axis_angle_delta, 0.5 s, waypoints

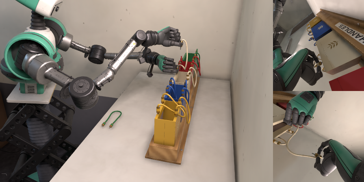R 699 -165 348, 94 -30 -15, 31 95 6, 0, tips 18 35 106, 21 56 107, 7 45 63, -10 43 56, -22 42 51. L 713 -84 193, 91 -41 -8, 41 91 -6, 0, tips 17 -36 105, 20 -56 107, 7 -45 62, -10 -43 56, -22 -42 51. Base. Camera 344 -1263 641, 11 90 -42, 99 -13 -1

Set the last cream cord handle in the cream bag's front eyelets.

right position: -0.3 0.2 -1.9; rotation: 0.68 -0.74 0.00 0.7; gripper: 0.0; thumb: 0.3 1.4 -0.7; index: 0.1 -1.4 -0.9; middle: 0.0 0.0 0.0; ring: 0.0 0.0 0.0; little: 0.1 0.0 0.0
left position: -4.0 3.7 0.9; rotation: 0.51 -0.68 0.53 0.1; gripper: 0.5; thumb: 0.0 0.4 0.0; index: -0.1 -0.4 0.0; middle: 0.0 0.1 0.1; ring: 0.0 0.0 -0.1; little: 0.1 0.1 0.1
base: 0.0 0.0 0.0
